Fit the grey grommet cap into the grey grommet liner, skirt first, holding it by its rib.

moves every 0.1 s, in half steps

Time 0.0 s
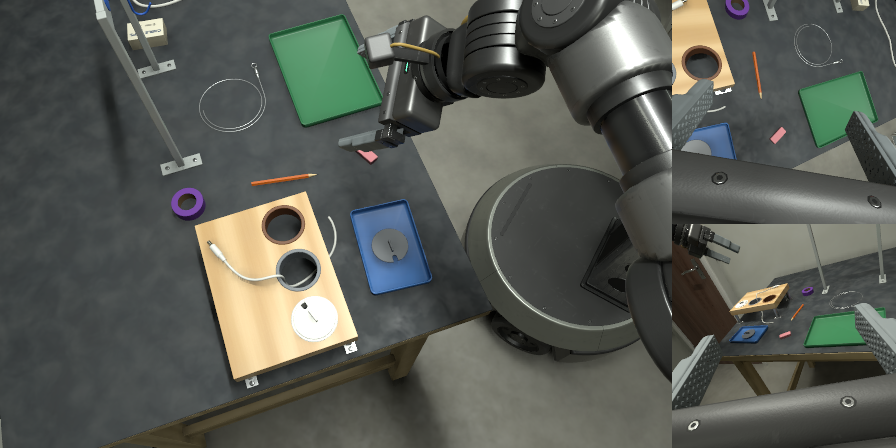C565 R574638472425507434435514575110e672663549 L501637358439573531520476595110e561586278

hold
L499506496499494498500
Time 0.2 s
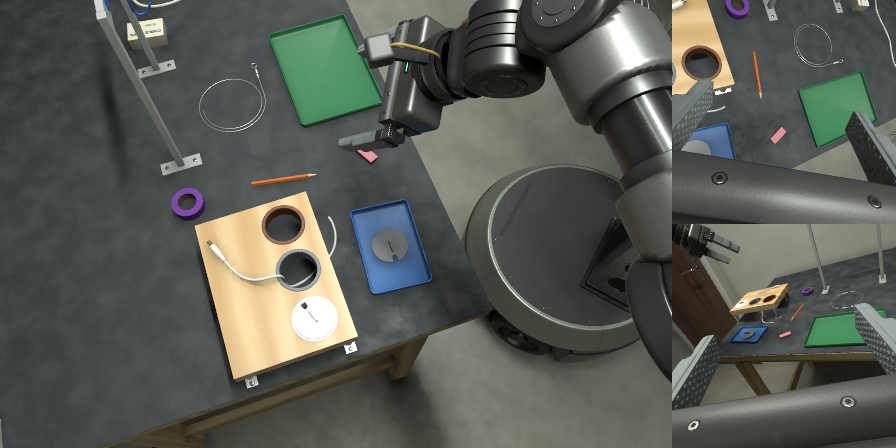C565 R574638472425507434435514575110e672663549 L501637358439573531520476595110e561586278

L495516491501486496500
L492526484502474493500
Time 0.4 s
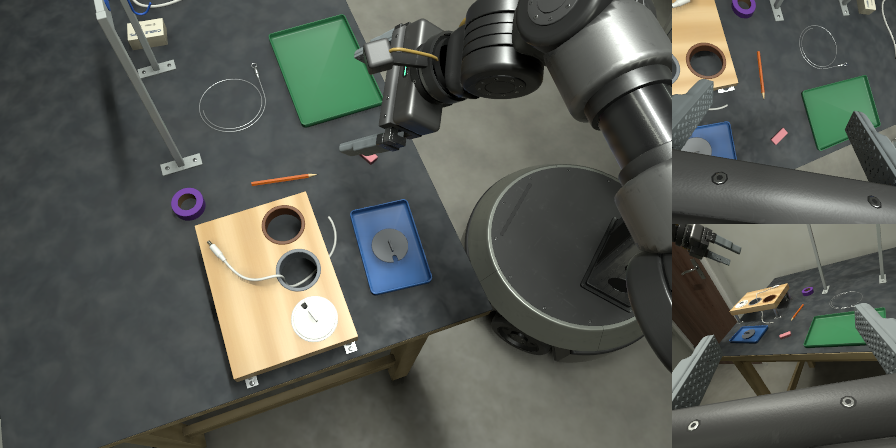C565 R574638472425507434435514575110e671663549 L501639357439574528514475596110e560584279

L488534479504466492495
L490540476503462490500
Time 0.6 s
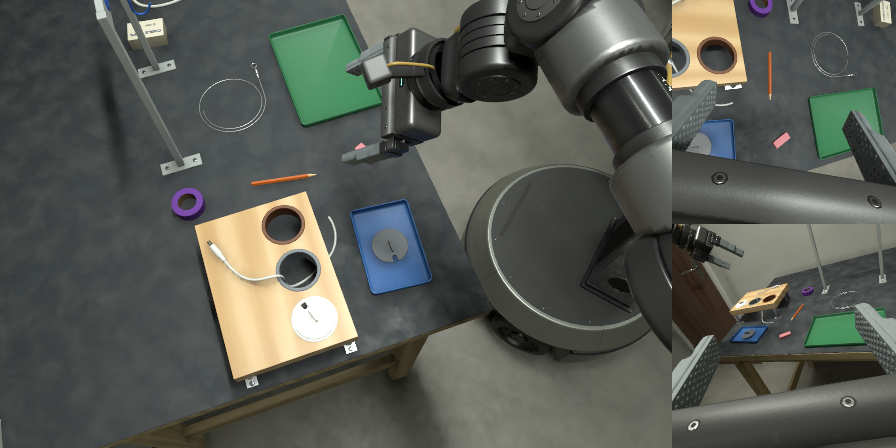C565 R574638472425507434435514575110e671663549 L500642354438576521501474596105e559581281

L492542475503460490492
L493540475502460489500
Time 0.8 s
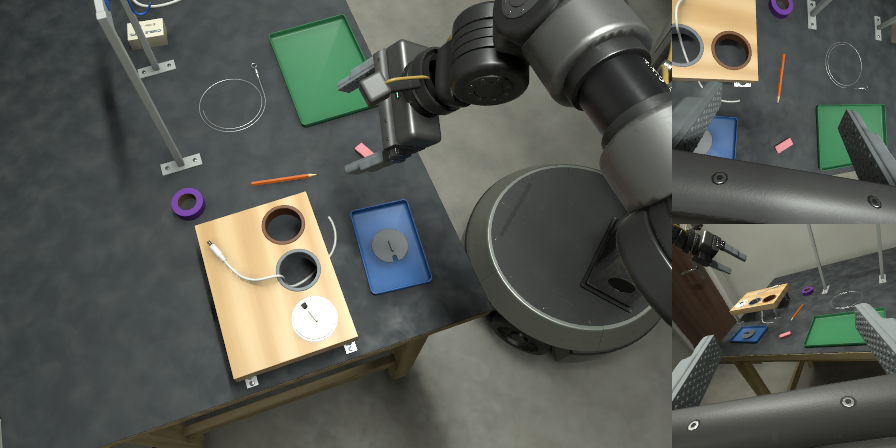C565 R574638472425507434435514575110e671663549 L499646352438578514488473595097e558578285

L495540474502458489492
L498540475502460489500
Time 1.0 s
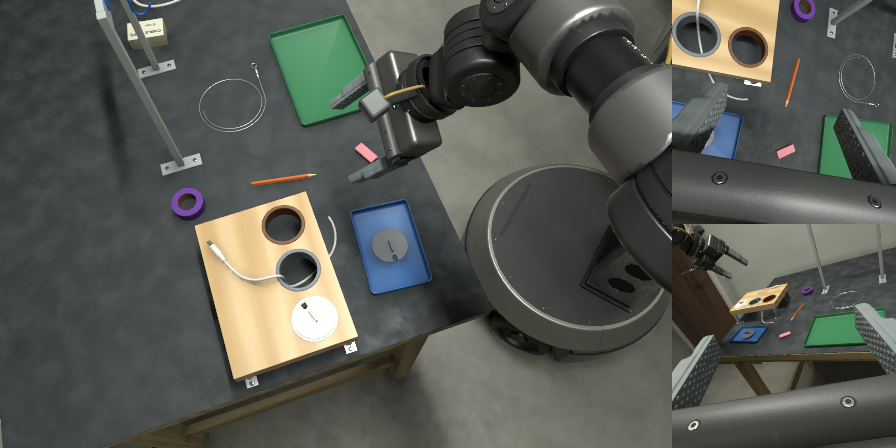C565 R574638472425507434436514575110e671663549 L499650350440580506473473592089e555574289

L500540477503460490492
L502540476503460490500
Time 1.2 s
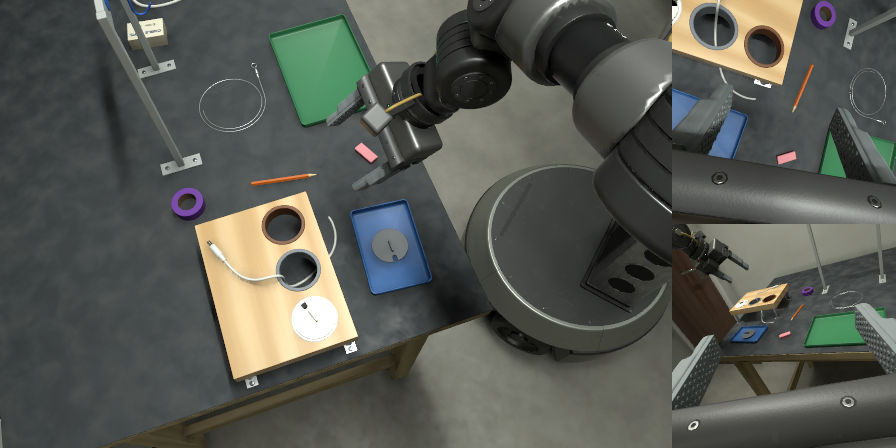C565 R574638472425507434436514575110e671663549 L499654347442582499461473588081e553571294

L505540477502458489492
L505538479502460489500
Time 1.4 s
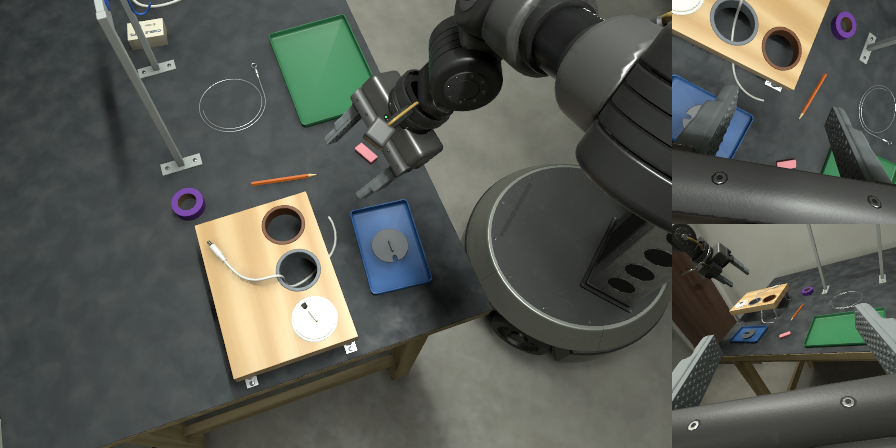C565 R574638472425507434436514575110e671663549 L499658345446584492448474581073e550569299

L506538481501460489492
L509540482503460490500
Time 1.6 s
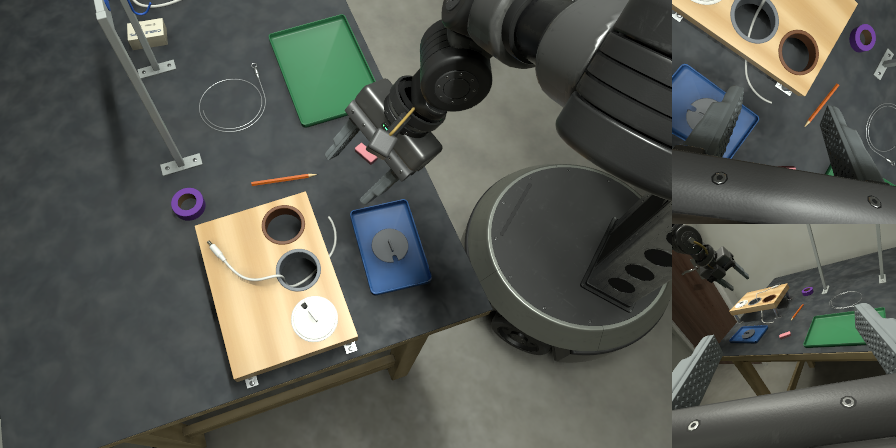C565 R574638472425507434436514575110e671663549 L500662343450586486437476573065e547567304

L511540482503460490492
L513540483502460489500
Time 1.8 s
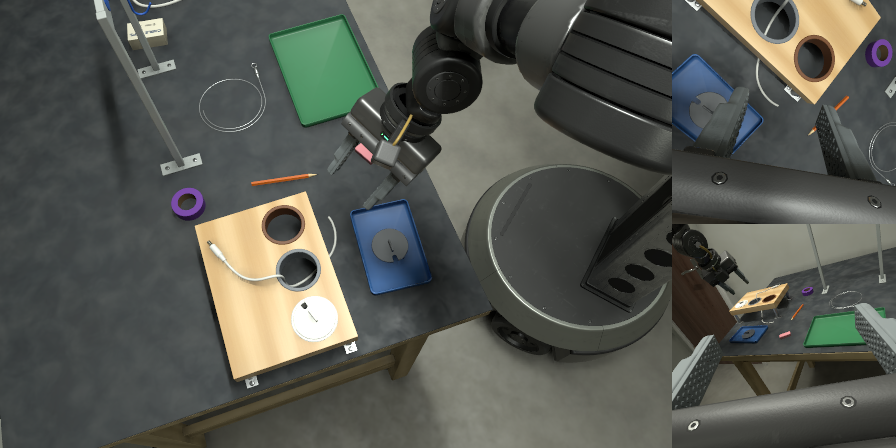C565 R574638473425507434436514575110e671663549 L501666342455587481427477564057e544567308

L516540484502460489491
L515538488502460489500
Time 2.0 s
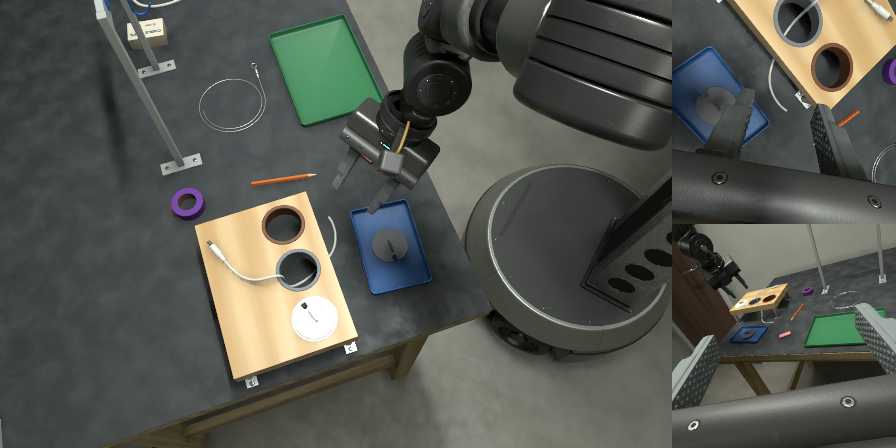C565 R574638472425507434436514575110e671663549 L502670340462589476418479553048e541567312

L518540490502460489492
L518540492502460489500
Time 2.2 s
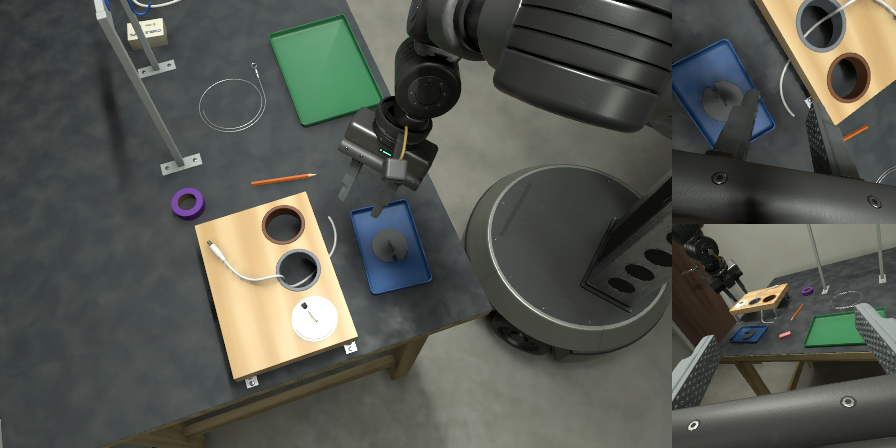C565 R574638473425507434435514575110e671663549 L504673339469591472411482541040e538568316

L518540492503460490492e466532512
L520540495503460490500e463542504
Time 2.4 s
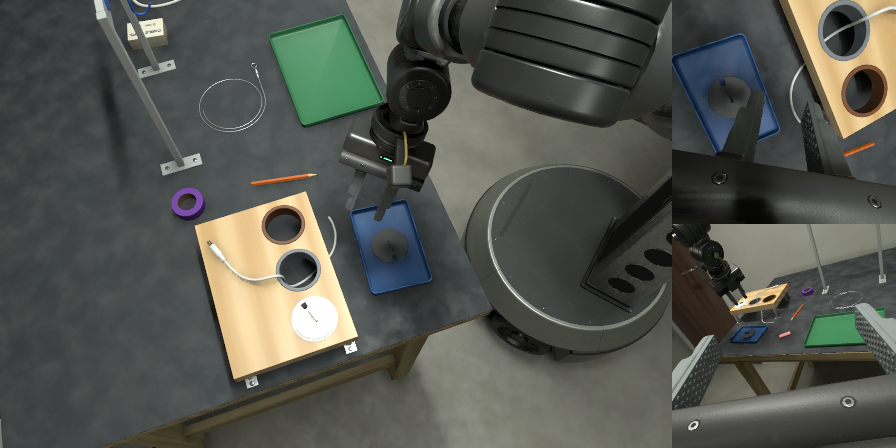C565 R574638473425507434435514575110e671663549 L505677339476592469405485529032e535570318

L520542495502458489500
L520542497502460489500
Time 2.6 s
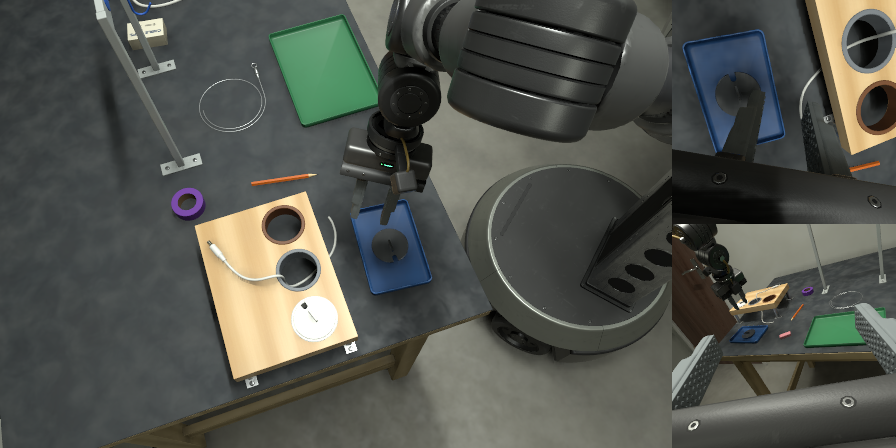C565 R574638472425507434435514575110e671663549 L507681338484593467402488515032e532574318

L520540502503460490500
L520540504503460490500
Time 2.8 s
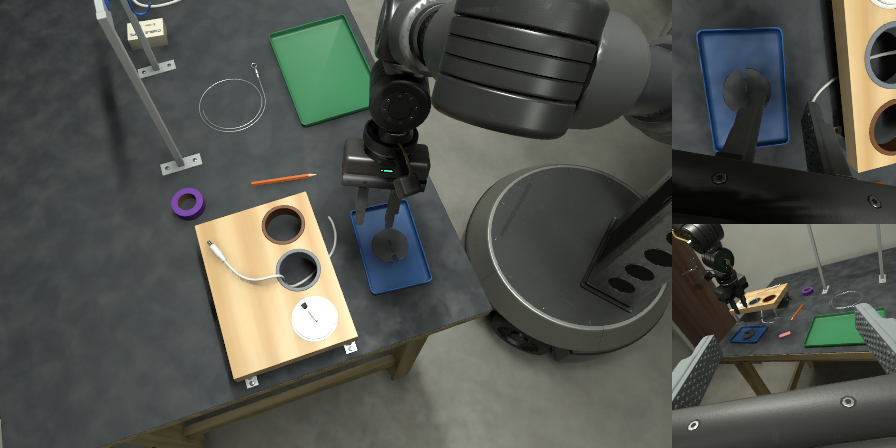C565 R574638473425507434435514575110e671663549 L509685338491594466400491502032e529577320

L521542505504460488500
L521542505504462488500
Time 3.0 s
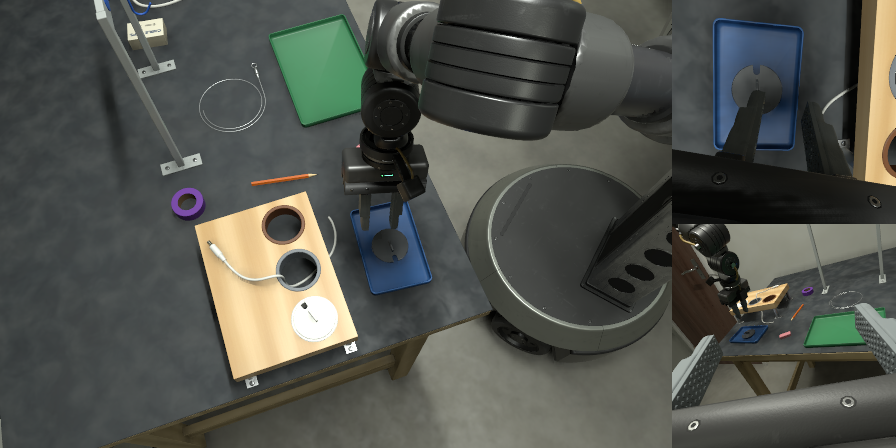C565 R574638473425507434435514575110e671663549 L511689339499594466401495488032e527580322

L517536507503466490500
L515528507502472493500
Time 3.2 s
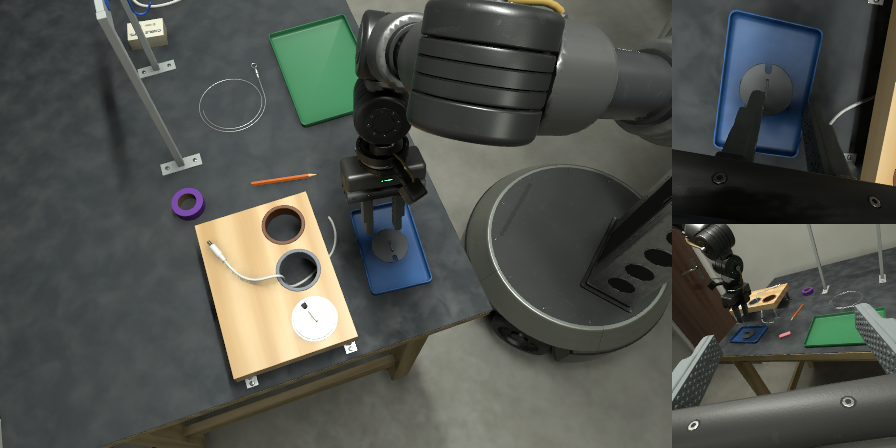C565 R574638472425507434435514575110e671663549 L513693340506594467403498477032e525582322

L511522507502478495500
L508514504501486497500
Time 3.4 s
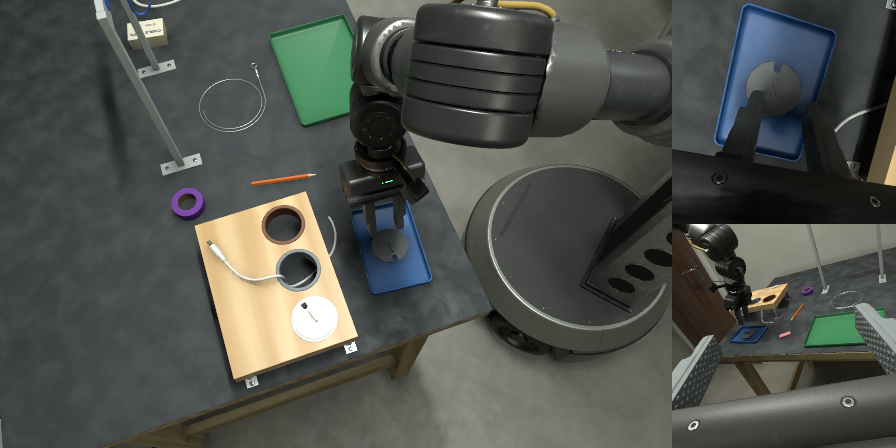C565 R574638473425507434435514575110e671663549 L514695340510594468404500471032e523584323

L503508501
hold
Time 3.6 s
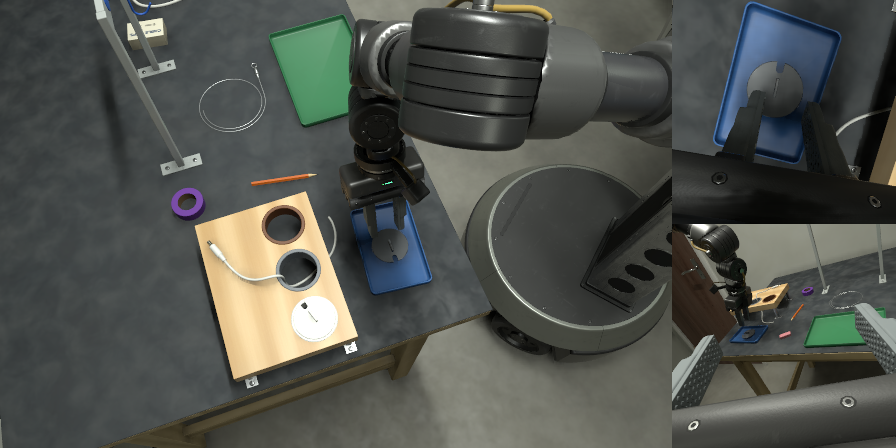C565 R574638472425507434435514575110e671663549 L514695340510594469405500469032e523585323

hold
L502500499500500500484
L504508499
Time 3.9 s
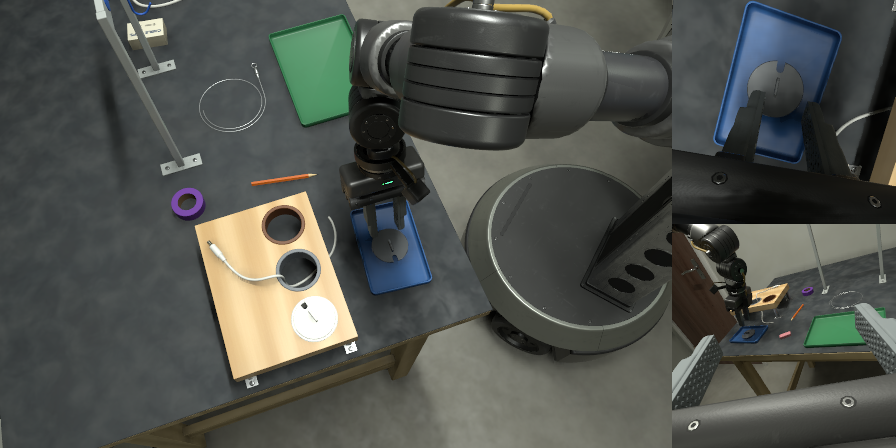C565 R574638473425507434435514575110e671663549 L514695340510594469405500469032e523585323

L508518497
L509532497
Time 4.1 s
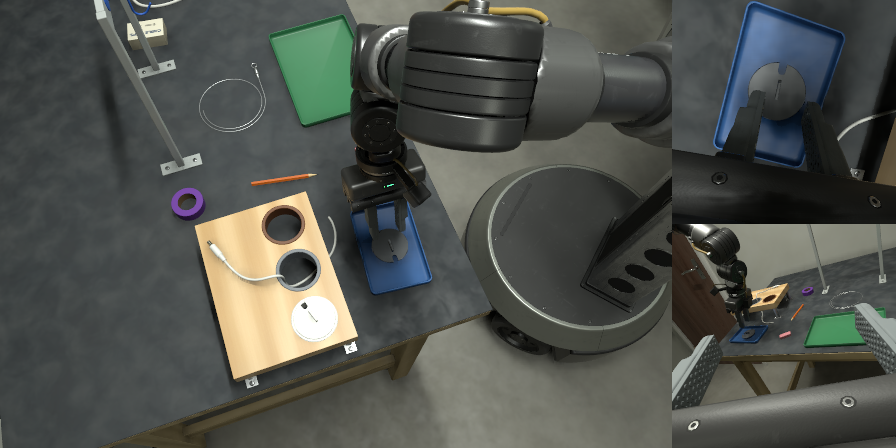C565 R574638472425507434435514575110e671663549 L515697340510594468405500469032e522586323

L511542496
L509538497
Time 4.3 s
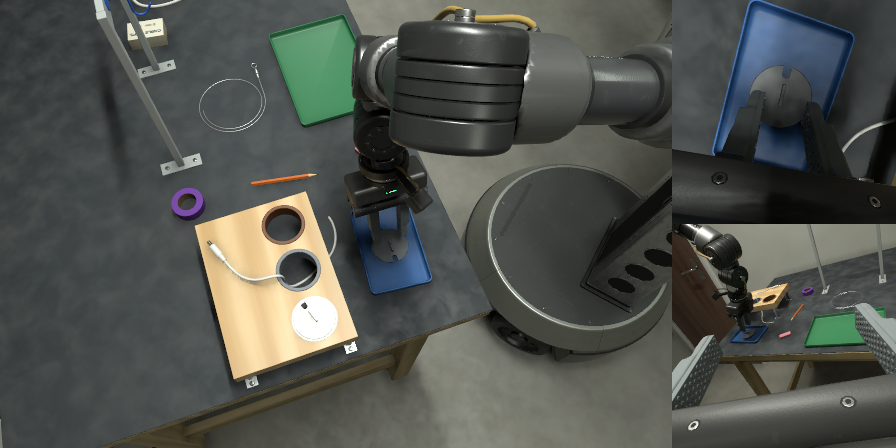C565 R574638472425507434435514575110e671663549 L516702340510594468405500469029e521589323

L505528496
L503520497
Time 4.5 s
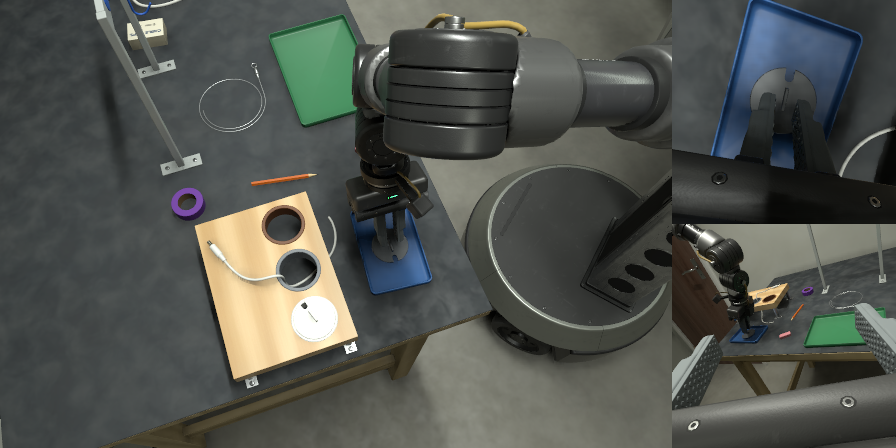C565 R574638472425507434435514575110e671663549 L516704339510594468405500469016e520591324

L502516495
L502514495
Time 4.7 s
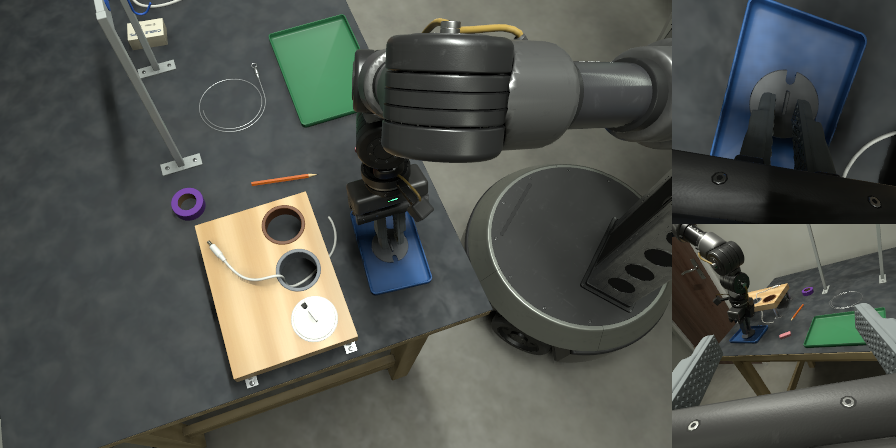C565 R574638472425507434435514575110e671663549 L517706339510594468405500469016e519592324

L501512496
hold
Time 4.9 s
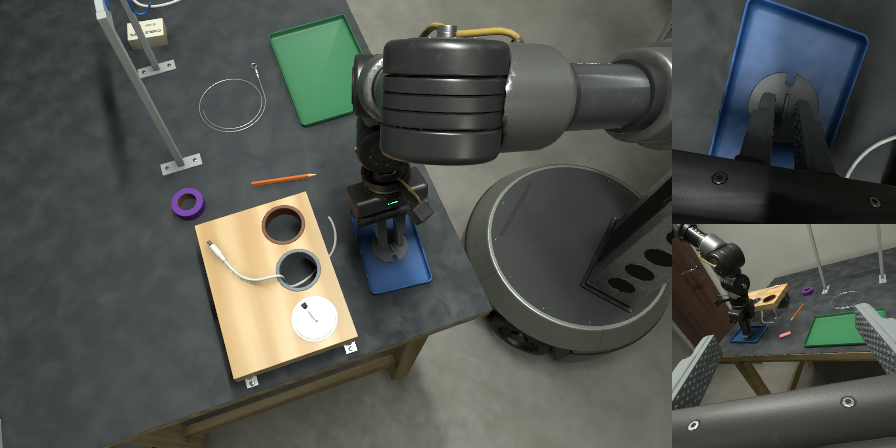C565 R574638472425507434435514575110e671663549 L517707339510594468405500469016e519593323

hold
hold
L500500500500500500484
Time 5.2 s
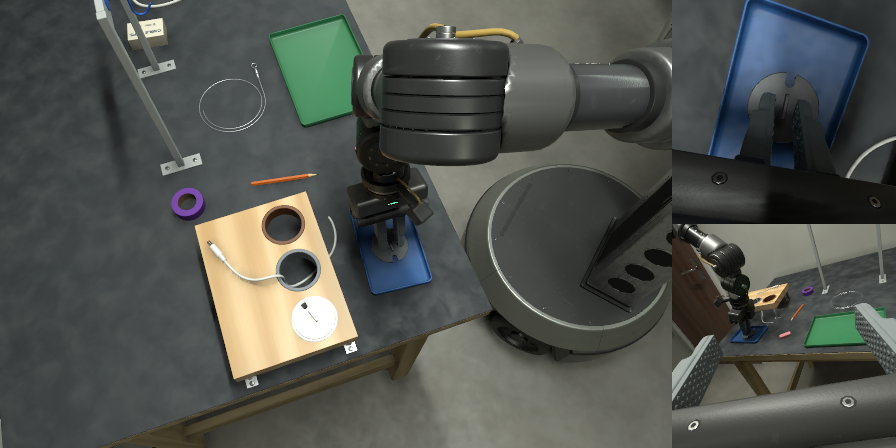C565 R574638472425507434435514575110e671663549 L517707339510594468405500469016e519593323

hold
hold
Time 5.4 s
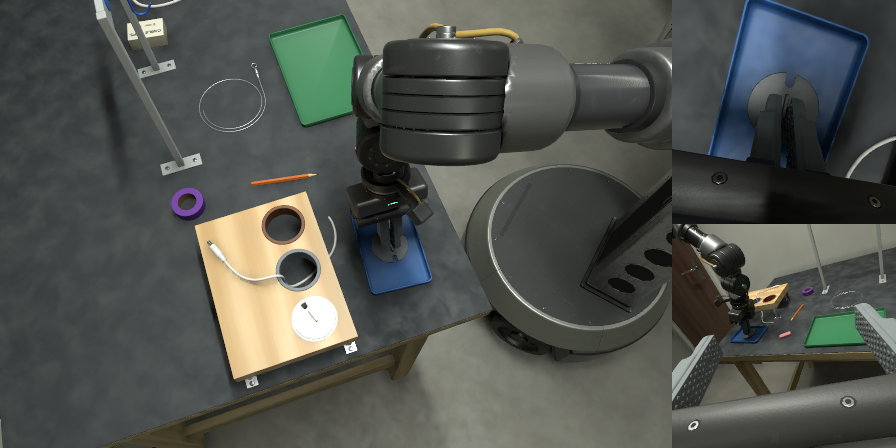C565 R574638472425507434435514575110e671663549 L517707338510594468405500469002e519593323

hold
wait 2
L500490500500512500500
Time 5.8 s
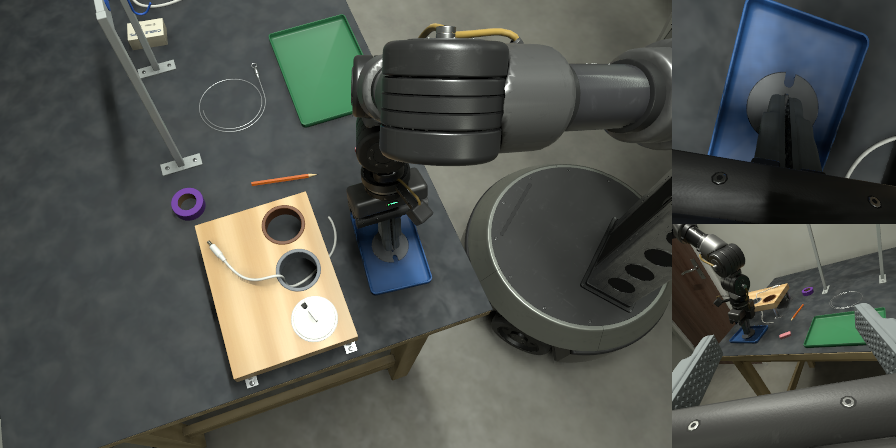C565 R574638472425507434435514575110e671663549 L517707339510594468405500469002e519593324

L499480498500524500500
L497466499500534500500
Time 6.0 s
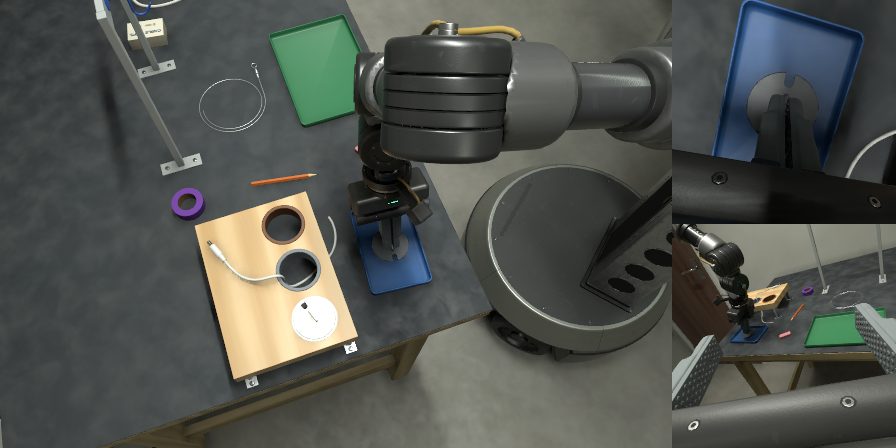C565 R574638472425507434435514575110e671663549 L517705338508594468403500476002e519592323

L495458498500538500500
L490450495500540500500
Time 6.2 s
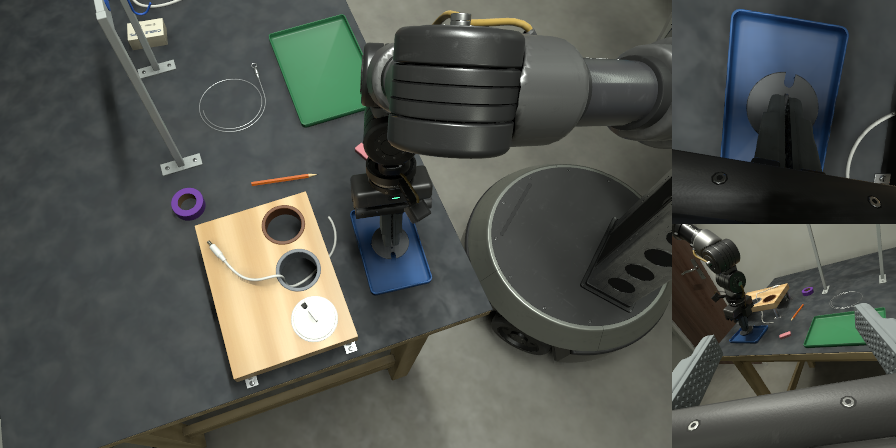C565 R574638472425507434435514575110e671663549 L516702338504594467401500488002e521588323

L485446493500542500500
L480446490500542500500
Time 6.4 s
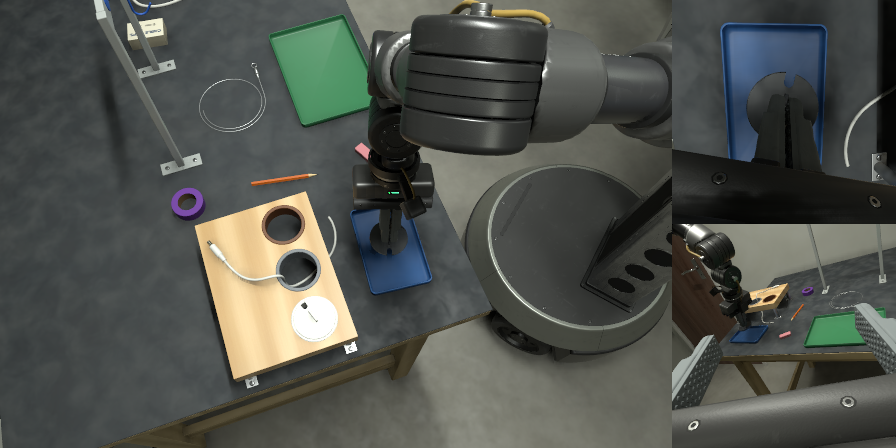C565 R574638473425507434435514575110e671663549 L515697338499594467400500502002e524585321

L475446489500542500500
L470450487500540500500
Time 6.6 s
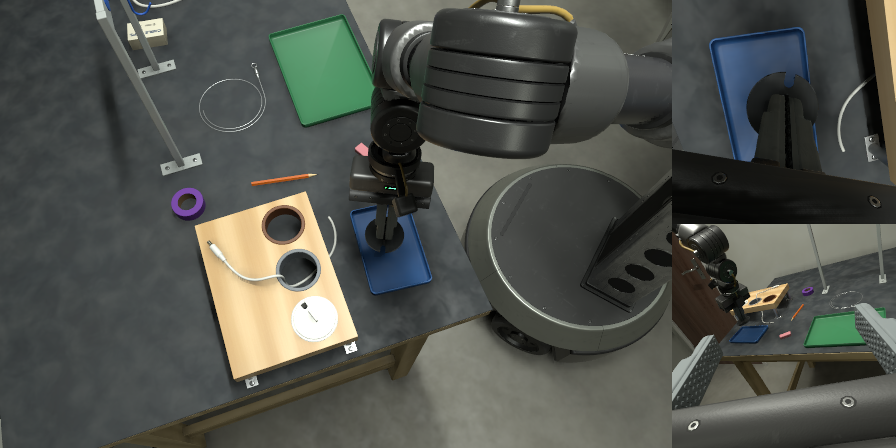C565 R574638472425507434435514575110e671663549 L513691337495595468401500516002e527581318

L467454484498540501500
L463460483498542501500
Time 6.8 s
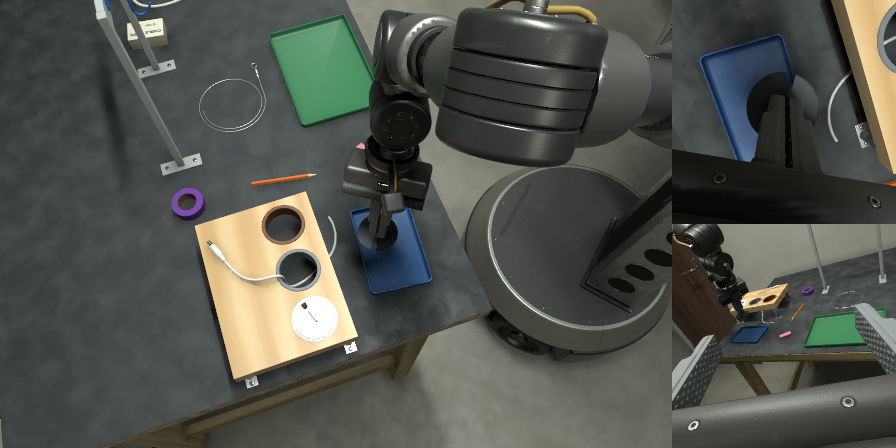C565 R574638472425507434435514575110e671663549 L509687335491595469404500529002e530579315

L457462481500542500500
L453468480500542500500
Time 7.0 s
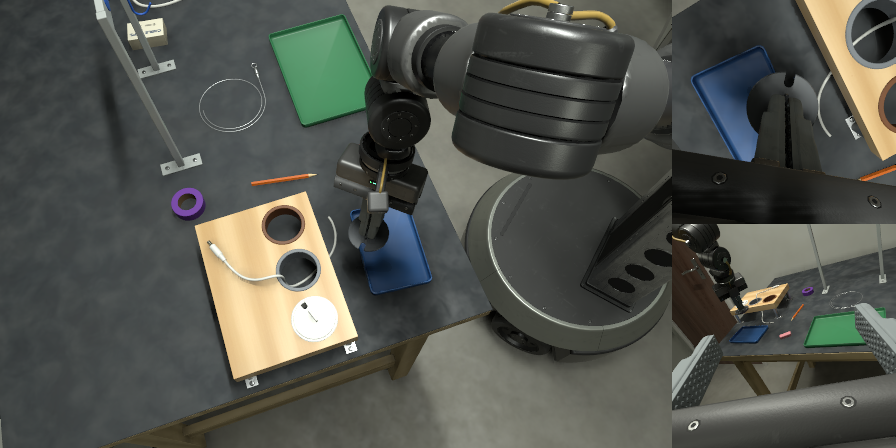C565 R574638473425507434435514575110e672663549 L505683334486594470410500543002e533577312

L452474478500542500500
L450482477498542501500
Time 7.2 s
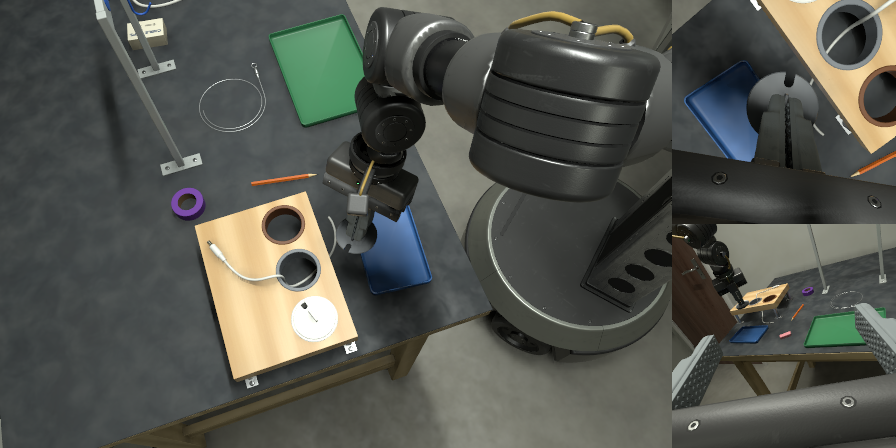C565 R574638472425507434435514575110e672663549 L501680332483595473416500555002e535577308

L447488476501542502500
L445496476501542502500
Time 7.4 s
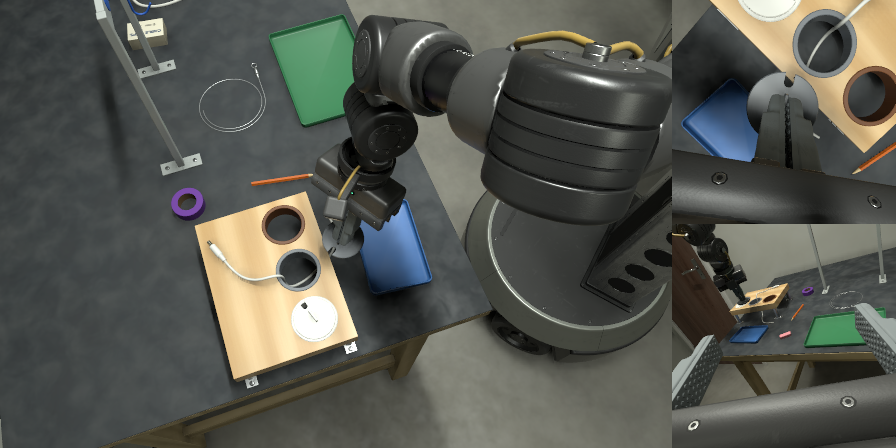C565 R574638473425507434435514575110e672663549 L496679329479595475425500566002e537579304

L448504478501542502500
L453514480498542501500
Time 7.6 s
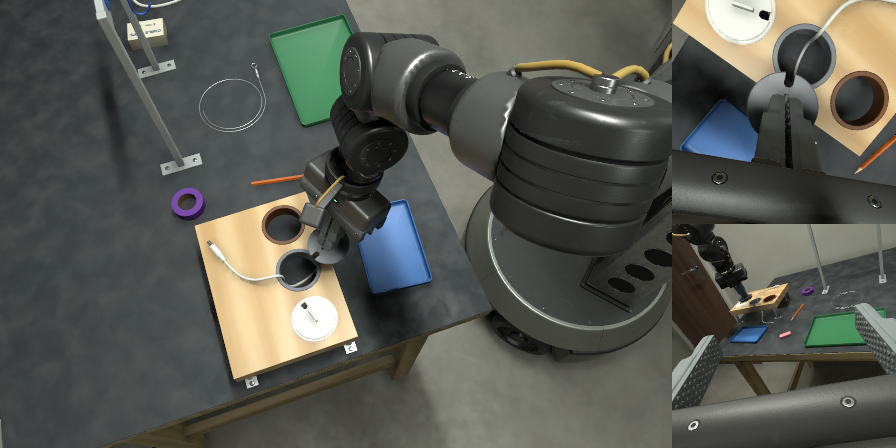C565 R574638472425507434435514575110e672663549 L491679327475595479435500576002e538581300

L463520485498540501500
L473518490500536500500
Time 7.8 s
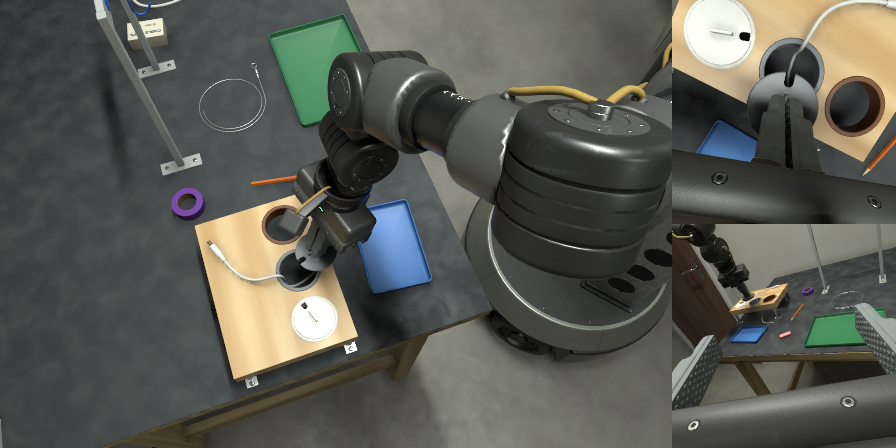C565 R574638472425507434435514575110e672663549 L487681325473595482446501584002e538584298

L484512495501528502500e509528470
L492506496501516502500
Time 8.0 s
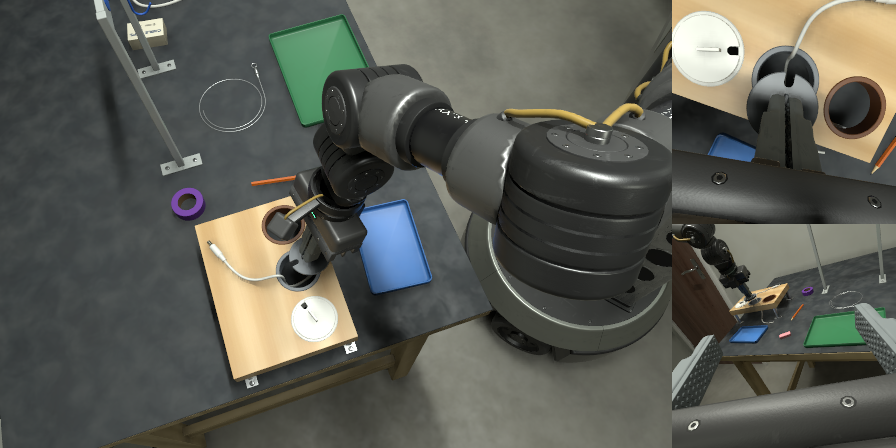C565 R574638472425507434435514575110e671663549 L485683325471595485454500589002e539586295

hold
hold
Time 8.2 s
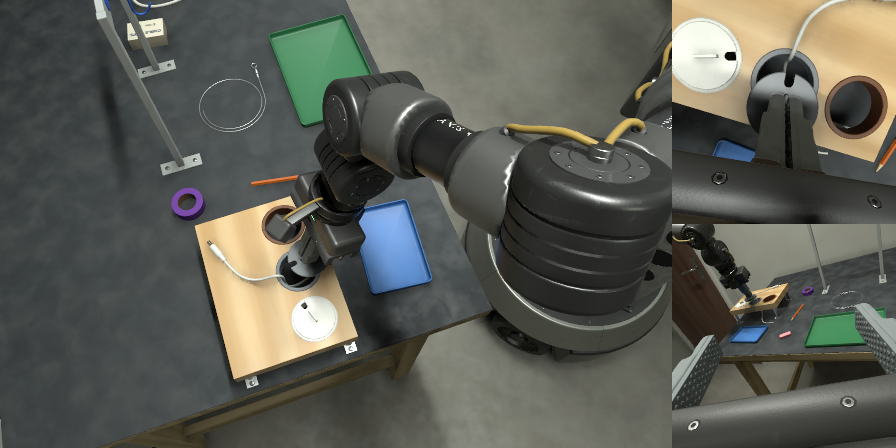C565 R574638472425507434435514575110e671663549 L485683324470594486457500590002e539588293

L501500502
hold
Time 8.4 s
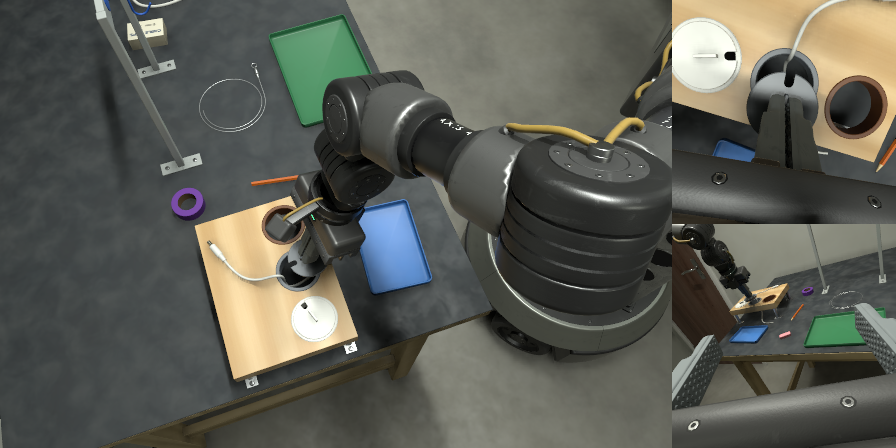C565 R574638473425507434435514575110e671663549 L485683325470594486457500590002e539588293

L495504498
L485510493500502500500
